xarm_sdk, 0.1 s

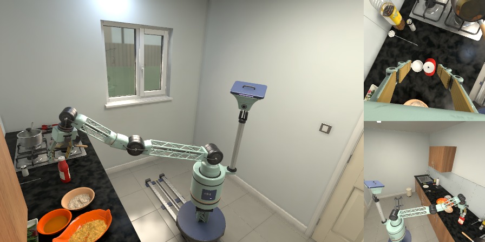R 284 -1118 212, -2 -33 -94, -78 59 -19, 95. Base. Camera 1418 -346 1023, -92 4 -39, 1 100 8
arm.set_servo_cartesian([283.9, -1118.1, 212.3, -168.5, -15.7, -130.3])
arm.set_gripper_position(461)
base.move(0.0, 0.0, 0.0)

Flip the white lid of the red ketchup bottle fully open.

arm.set_servo_cartesian([279.0, -1115.3, 218.3, -169.2, -15.8, -130.1])
